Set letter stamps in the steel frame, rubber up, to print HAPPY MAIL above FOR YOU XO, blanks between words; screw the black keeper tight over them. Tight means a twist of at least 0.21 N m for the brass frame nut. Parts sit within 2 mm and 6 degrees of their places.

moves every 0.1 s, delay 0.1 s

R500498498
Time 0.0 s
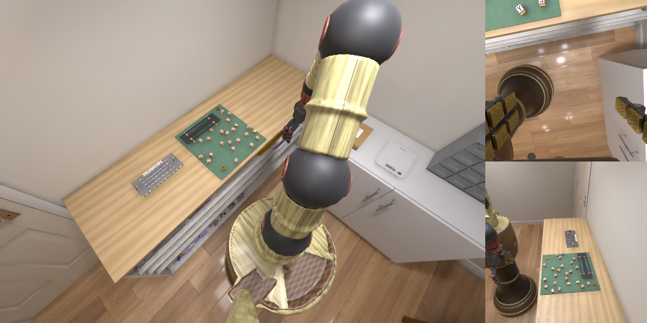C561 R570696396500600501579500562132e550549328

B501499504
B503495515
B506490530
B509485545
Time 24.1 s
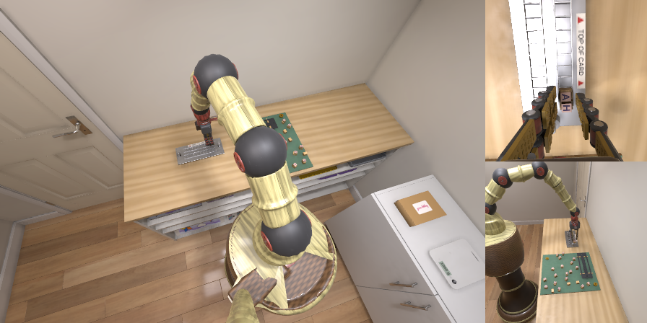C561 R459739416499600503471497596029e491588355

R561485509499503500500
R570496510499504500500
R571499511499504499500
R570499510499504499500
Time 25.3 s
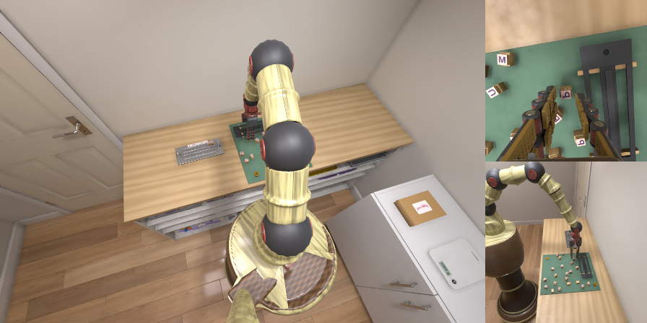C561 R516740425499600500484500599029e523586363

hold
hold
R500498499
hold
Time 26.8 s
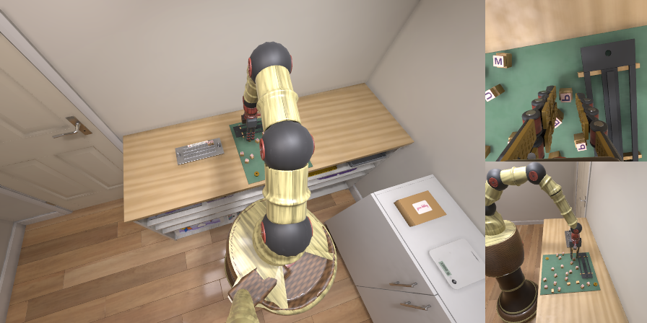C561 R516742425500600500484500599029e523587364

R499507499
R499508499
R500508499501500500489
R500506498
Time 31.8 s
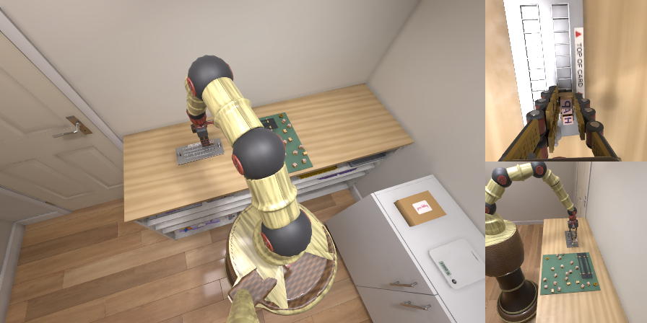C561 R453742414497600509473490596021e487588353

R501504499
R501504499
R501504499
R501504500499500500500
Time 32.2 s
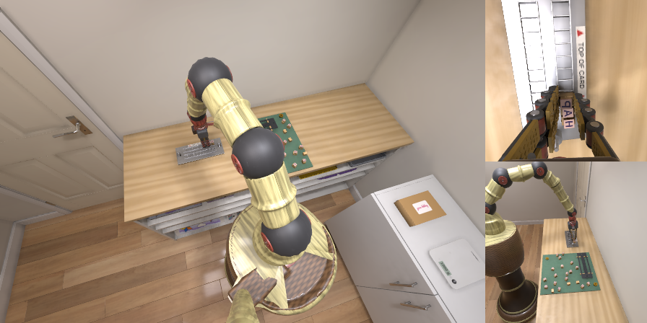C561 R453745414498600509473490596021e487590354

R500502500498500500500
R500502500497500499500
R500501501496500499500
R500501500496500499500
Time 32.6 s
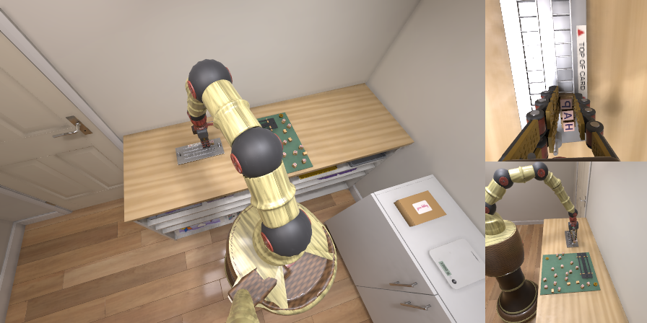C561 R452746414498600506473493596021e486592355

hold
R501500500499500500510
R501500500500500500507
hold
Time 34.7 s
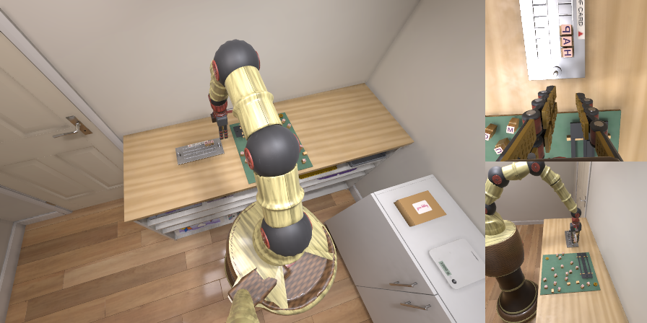C561 R481732422499600502472497596029e505581357

R568498514500499499500
R568498515500498499500
R568498515
R567499515
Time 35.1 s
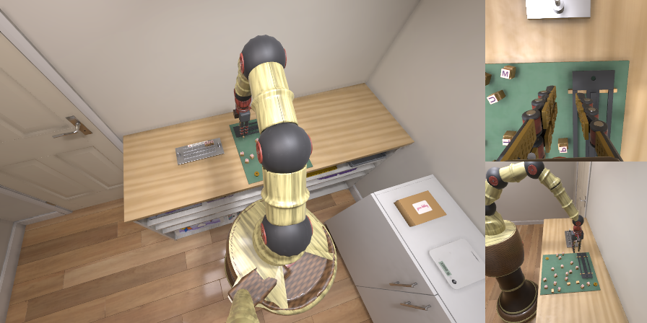C561 R509732428499600501470498595029e520582361

R561503513500499499500
R551508511
R534515507500499499500
R518520503
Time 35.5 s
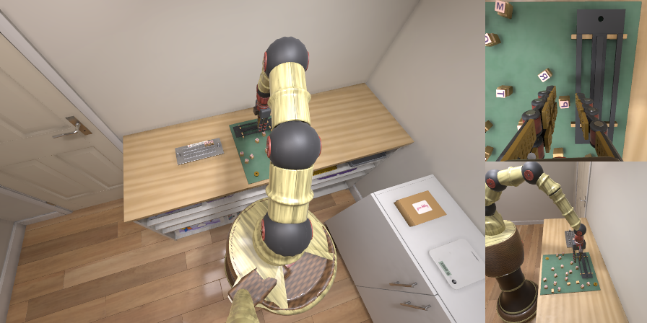C561 R533734434499600501468499595029e534585364

R505518500
R500511499
R499504499500500499500
hold
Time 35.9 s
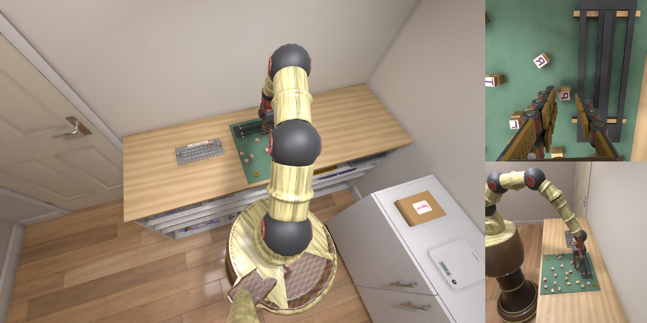C561 R538741434499600500468500595029e536591367

hold
R500498498
hold
hold
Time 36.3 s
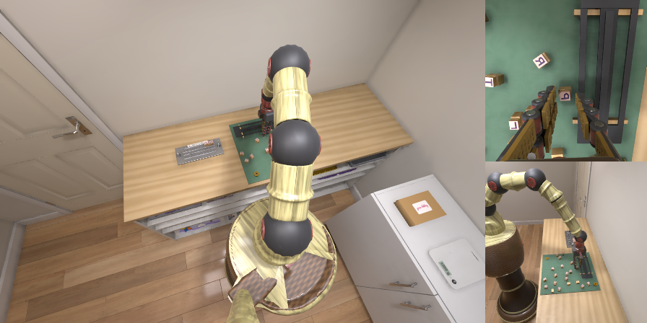C561 R538742435500600500468500595029e536591367

hold
R499498498
hold
R499497498
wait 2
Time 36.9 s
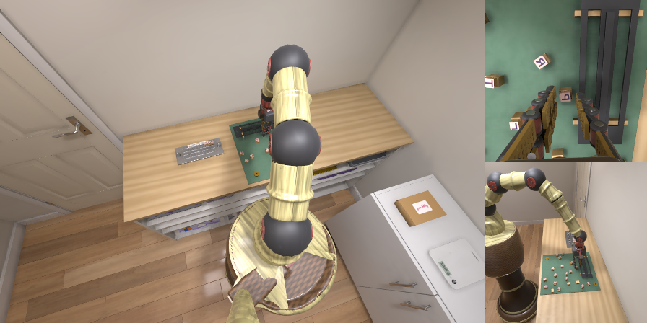C561 R538742434500600500468500595029e536591367

hold
R500499498500499500500
R500501498500498500500
R500502497
R500504498501499500500
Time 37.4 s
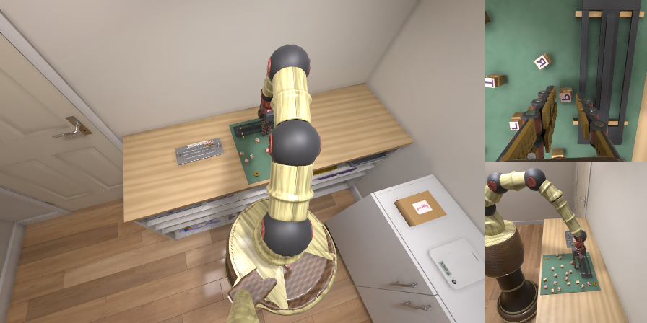C561 R538742434500600500467500594029e536591367

R499504498
R499504498
R500504499
R500504499
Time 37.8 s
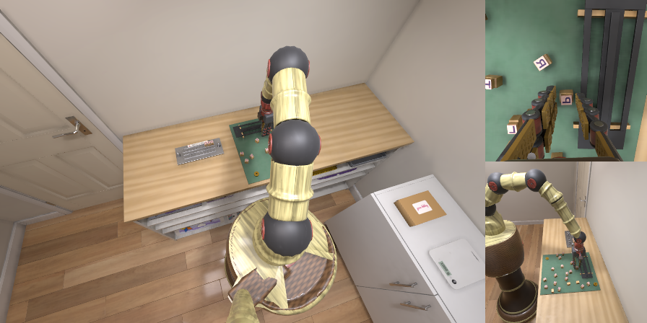C561 R537744434500600500466500594029e536593368

R500503498
R500502498
hold
hold
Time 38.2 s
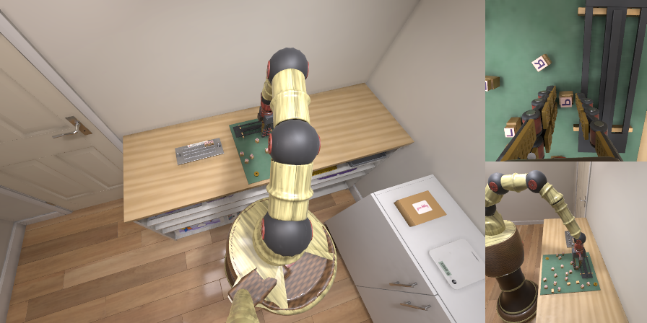C561 R538746434500600500466500594029e536594368

R500498499500500500489
hold
hold
hold
hold
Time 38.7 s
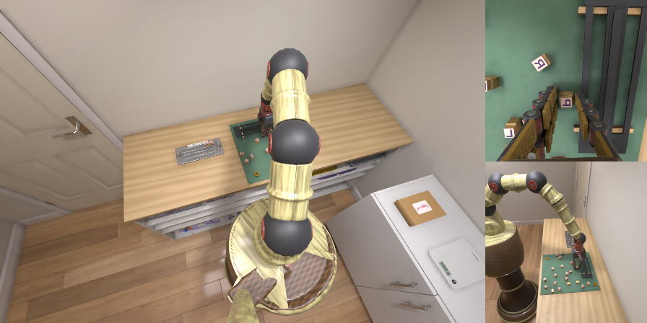C561 R538747434500600500466500594025e536594369

hold
hold
R500498499500500500495
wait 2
R499488498
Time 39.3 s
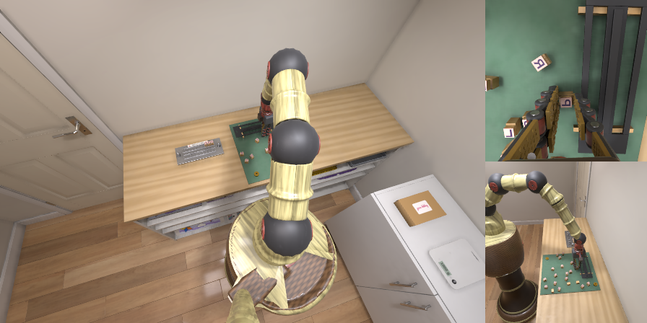C561 R538747434500600500466500594021e536595369

R498477498
R488465496
R476463492501501500500
R456471488
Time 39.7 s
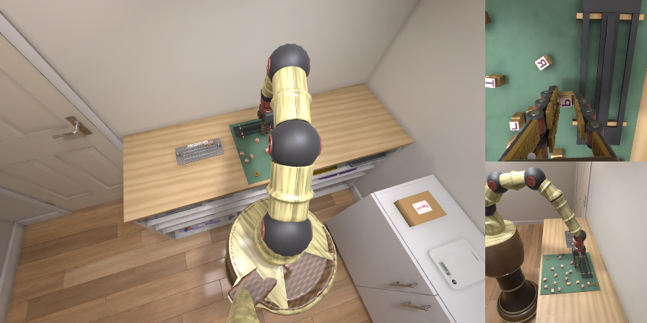C561 R536740433500600500466499594021e535589366

R440484484501501501500
R431496481
R430498482501501501500
R432499482502501501500
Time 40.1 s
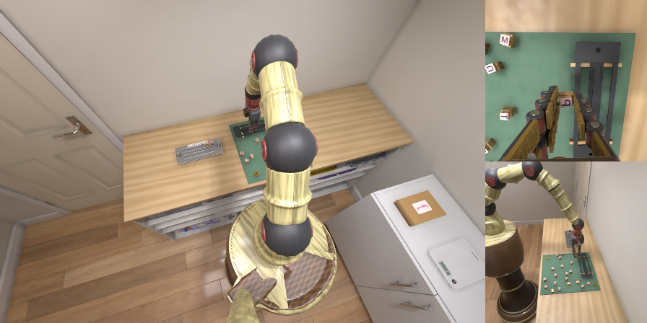C561 R515732429500600503467498595021e523581361

R432498482502502502500
R432498481502501502500
R431498482502501502500
R431498482502501501500
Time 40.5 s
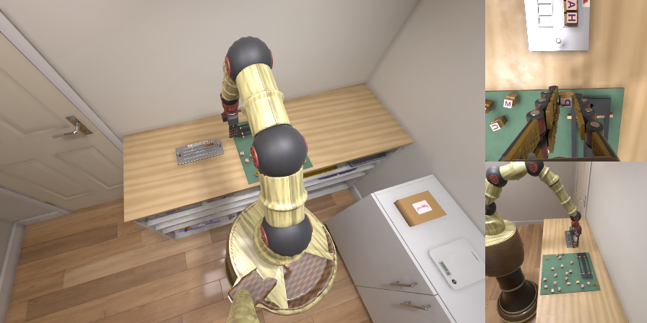C561 R488732422499600505469495595021e508580356

R433499482502501501500
R438501484502501501500
R447503486502501502500
R460507489501501502500
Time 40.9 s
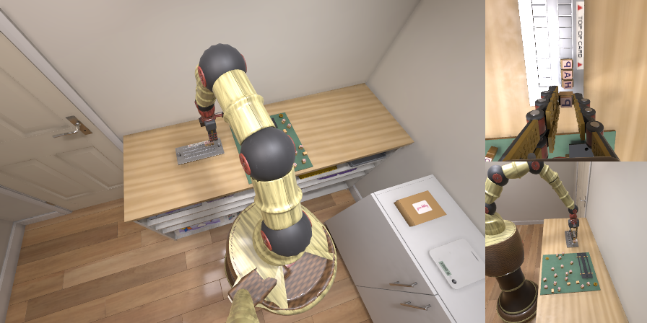C561 R461732416499600508471492595021e493581351

R472509493501501502500
R485510496
R495509498
Re493507507
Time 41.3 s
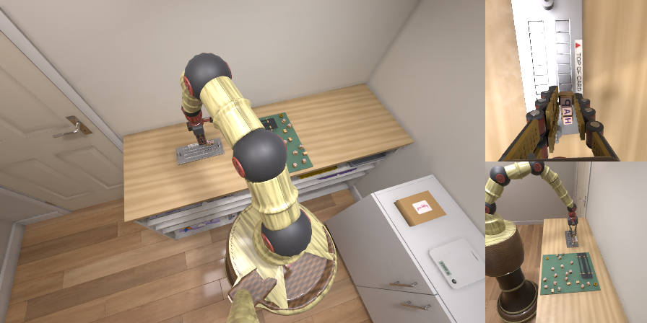C561 R449736413498600509472491596021e486585350

R501500500
hold
hold
hold
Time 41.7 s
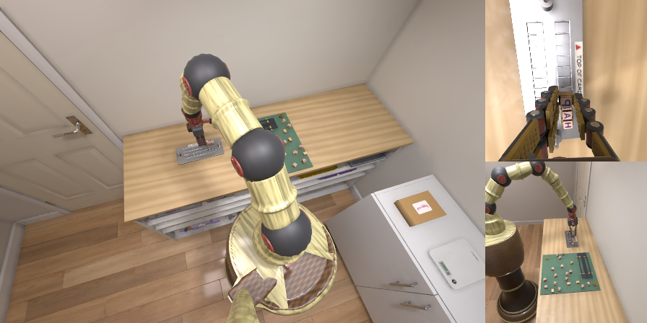C561 R448738413497600509472490596021e485586351

hold
R502499500
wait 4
R502499499
R502501499
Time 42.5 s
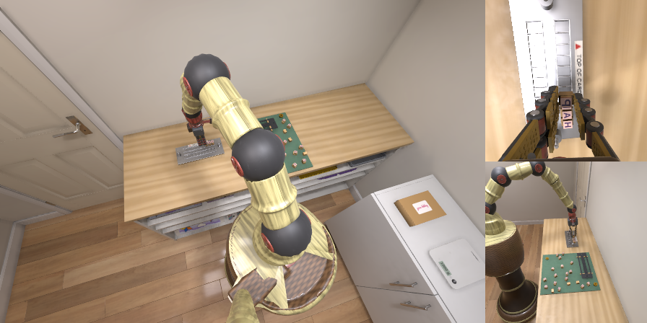C561 R448738413497600509472490596021e486586351

R502503499
R501504499
R501505500
R501505499501500500500
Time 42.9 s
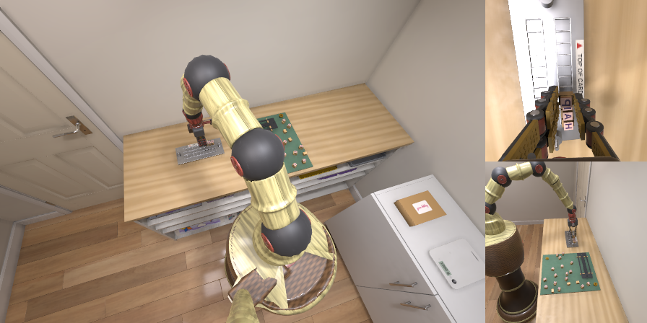C561 R449740413497600509472490596021e485587351

R501505499
R500504499
R501505499
R501505499
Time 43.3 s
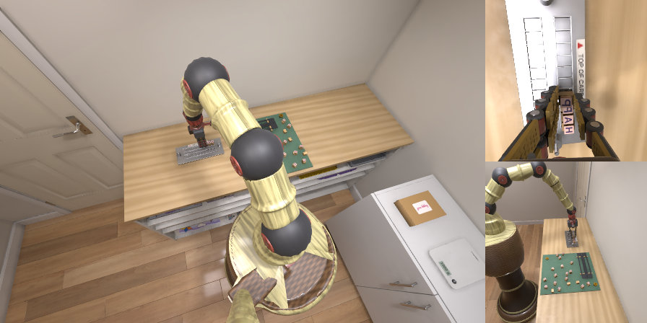C561 R448742413497599510472490595021e485589352

R501505500
R500503500499500500500
R501502500498500499500
R501501500496500499500
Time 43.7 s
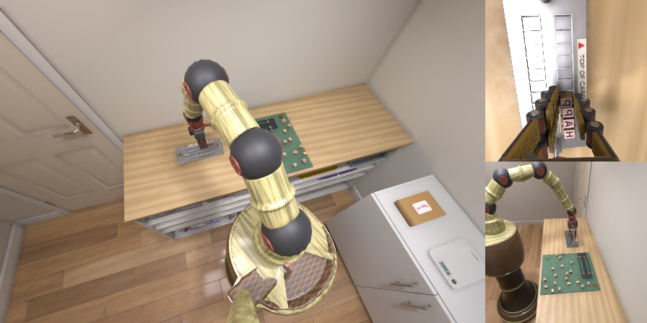C561 R448745413497600509472491596021e484591353

R501501500496500499500
R501501500497500499500
R501500500498501499510
R501499500499501500507
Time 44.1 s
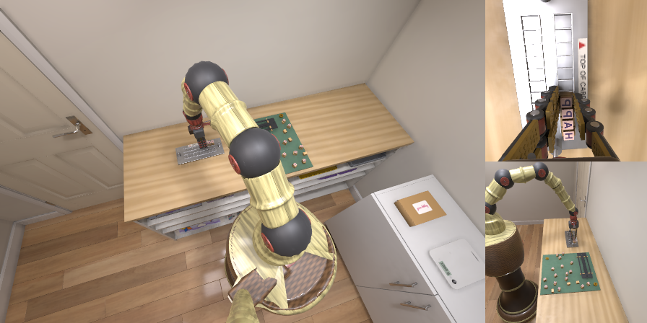C561 R448745413499600504472496596021e484593354

hold
R501499499500500500500
hold
hold
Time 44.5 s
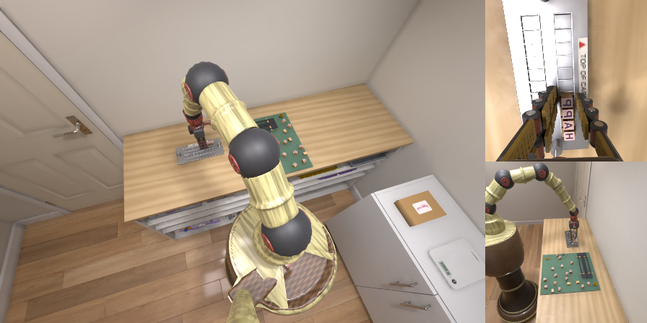C561 R448746413500600503472497596029e484594355

hold
hold
R501489500
R503478499500499500500
R513466497500498500500
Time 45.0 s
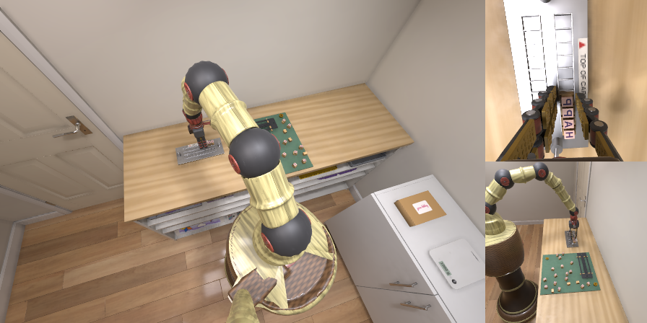C561 R449744413500600503472497596029e484593354

R528465492500496500500
R547474488500495500500
R562487484499494500500
R571496482498494500500
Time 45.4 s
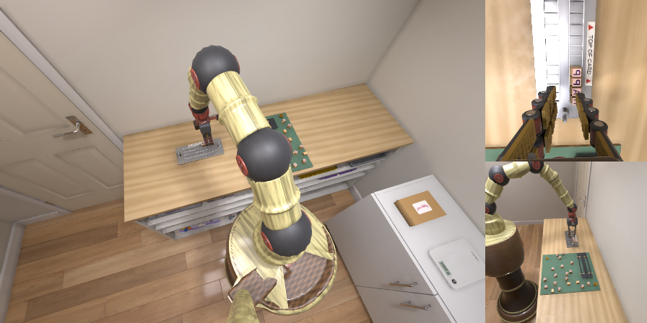C561 R461732410499600504467496594029e491581351

R571498483499493500500
R570499482499493499500
R569499482499493499500
R569498482499493499500
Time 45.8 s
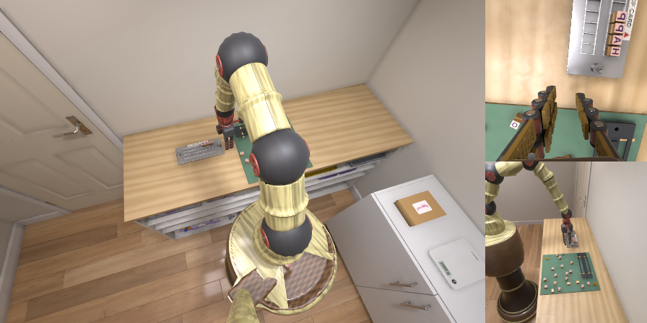C561 R489732403498600502458497591029e506574350

R569498482500492499500
R570499481500493499500
R570499481499493499500
R569499481499494498500
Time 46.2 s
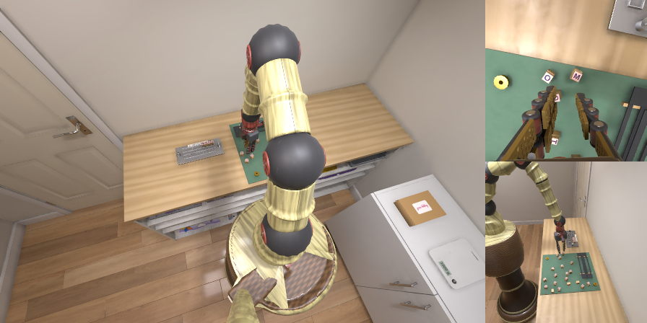C561 R516732396498600502449497586029e522569349

R569498482499495498500
R569498482500496498500
R569499482499496499500
R569499481
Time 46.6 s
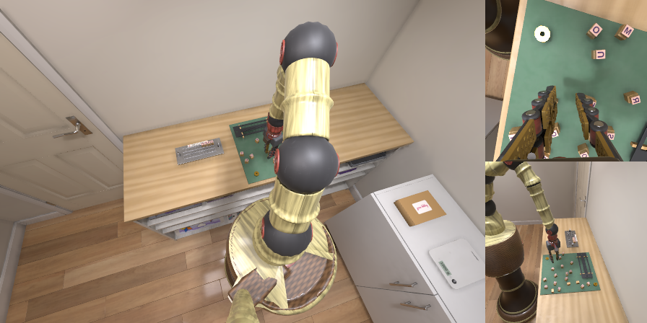C561 R544732389499600501443498582029e539567346

R568499483
R562503484500498498500
R552508487500497498500
R535515491500494498500
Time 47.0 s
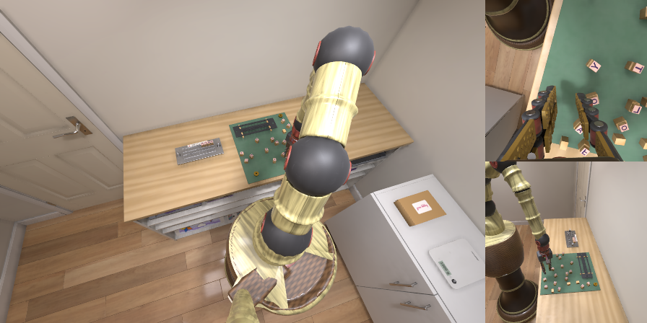C561 R569733383499600501441499581029e555568343

R519519495500492498500
R507518497499494499500
R502512499
R501505500
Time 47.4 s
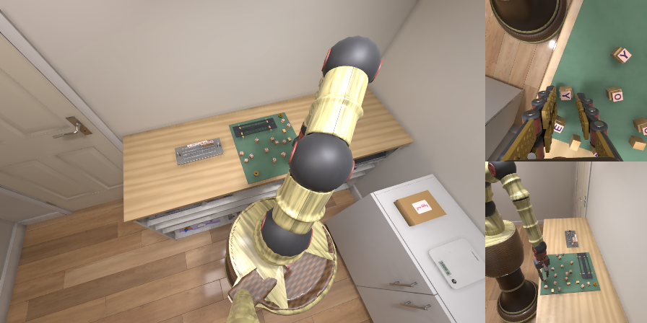C561 R576741381499600500435500576029e562573345

R500501498
hold
hold
hold
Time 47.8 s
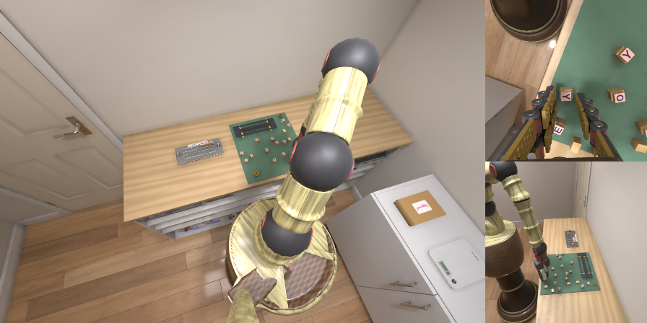C561 R577742381500600500435500576029e563575346

hold
hold
R499499499
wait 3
R500500498501499500500
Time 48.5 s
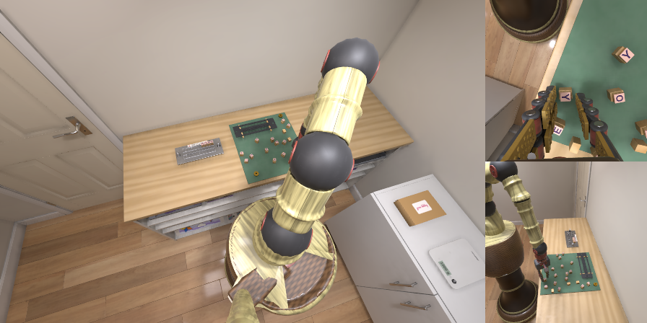C561 R577742381500600500435500576029e563575346

R500502498501498500500
R500505497
R500507498
R500508499
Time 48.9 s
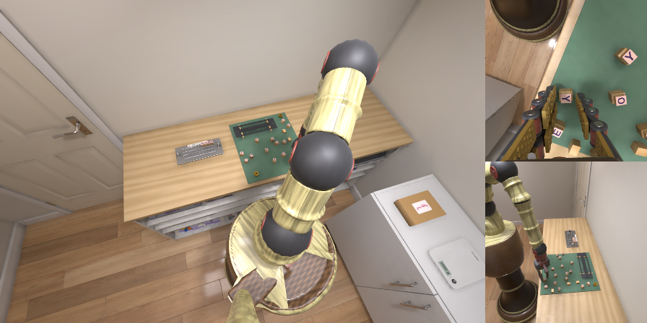C561 R577744381500600500433499575029e563576347

R500507500500500499489
R500505499
R499503498
Re504502507
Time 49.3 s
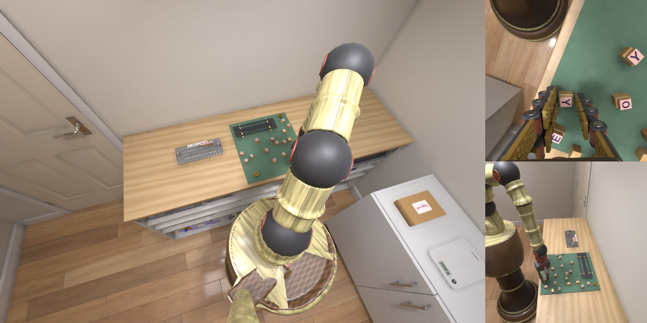C561 R577747381501600500433500575025e564579349

hold
hold
R500499499500500500495
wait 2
R500489498
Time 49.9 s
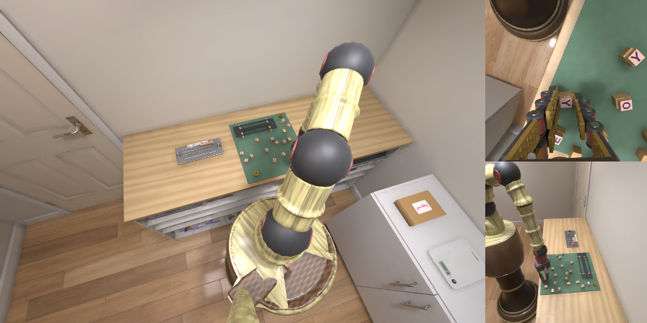C561 R576747381501600500433500575021e564579350

R498478499
R489465502501501500500
R475461504501502501500
R455469509
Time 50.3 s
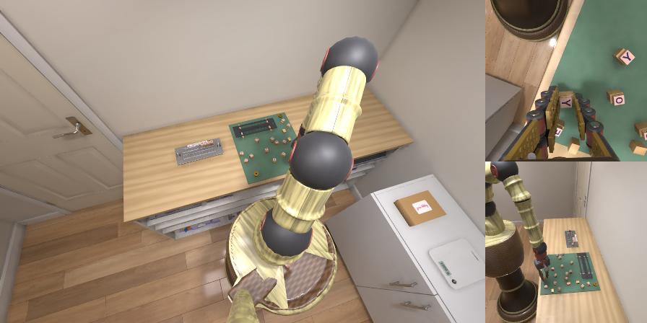C561 R575740381501600501434500575021e561573346

R439484512500499501500
R430496515500499501500
R429499516501500502500
R430499515501502502500
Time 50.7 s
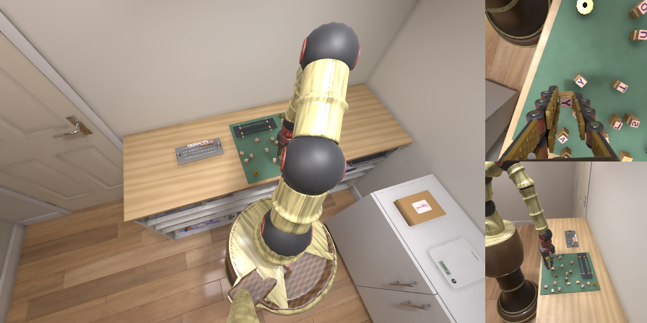C561 R554732386501600502434499575021e546567346

R430498514501503503500
R429498514502505503500
R429499514502505502500
R429499515502506502500
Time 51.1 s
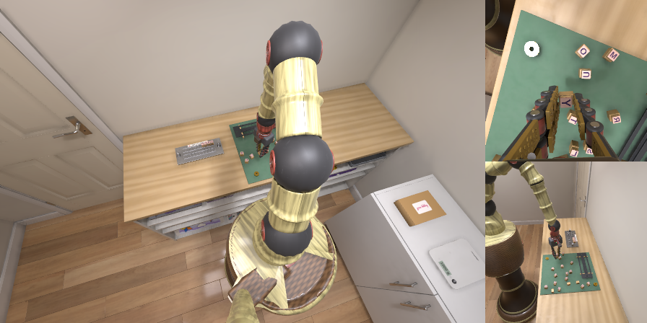C561 R526732392499600503437497578021e529568347

R428499515501507502500
R428499515501508502500
R429499515502509502500
R429499516502509502500
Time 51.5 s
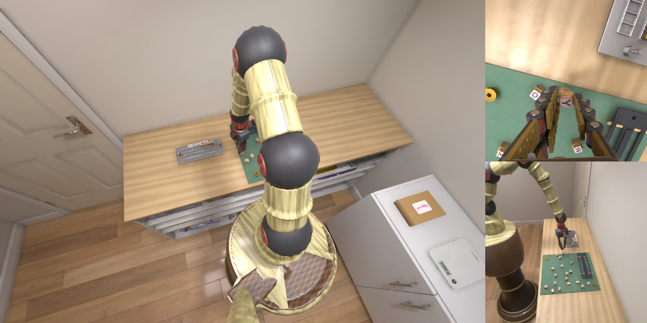C561 R498732399499600504445496583021e513570348

R429499515502509502500
R429499515502509502500
R430500515502509502500
R436501514501508502500
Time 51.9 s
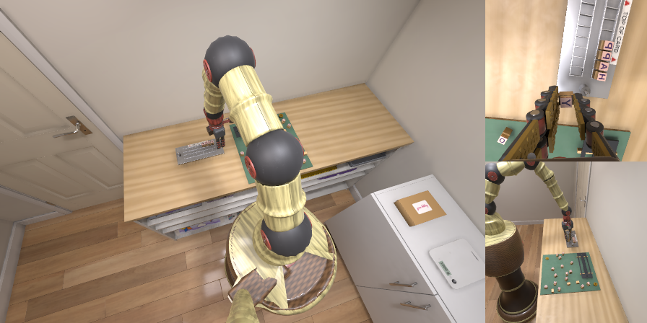C561 R470732406498600507456493589021e498575348

R444503512501509502500
R459508509501509502500
R472512506502509501500
R486512503501506501500
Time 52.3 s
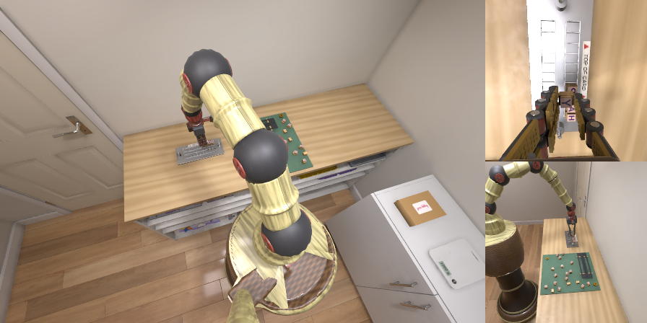C561 R448734411498600508467491594021e486583349

R494509501
R499505500
hold
hold
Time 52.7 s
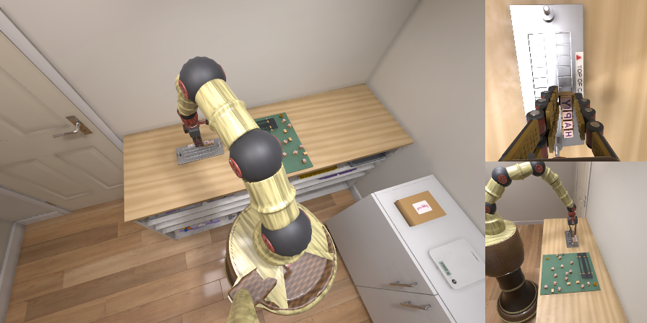C561 R444738411498600509472491596021e483587350

hold
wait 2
R503498500
hold
hold
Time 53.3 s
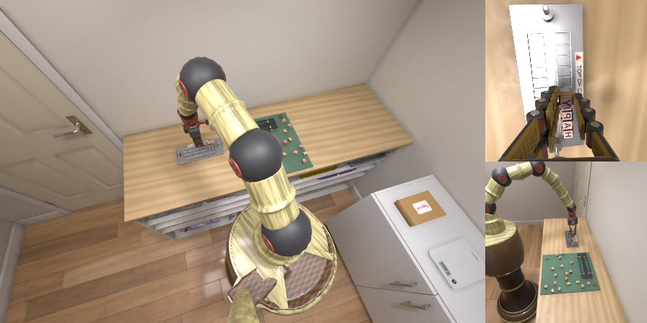C561 R444738412498600509472490595021e483587350

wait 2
R501500499
R501502499
R501503499
R501504500
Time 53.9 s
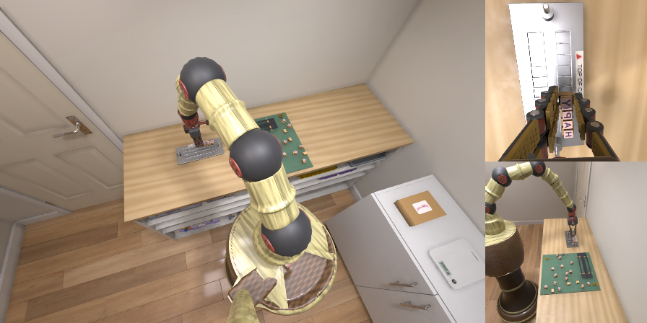C561 R444739412498600509472490595021e483588350

R501505500
R501505499
R501504499
R501504499
